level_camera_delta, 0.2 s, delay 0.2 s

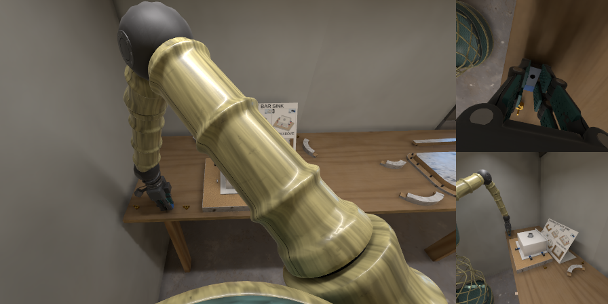R -270 735 488, 9 100 1, -7 0 100, 17. Base. Head -19 41. Camera 1609, 0 66 75, 100 0 0

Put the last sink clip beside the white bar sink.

R552430528500501497483 B500500500
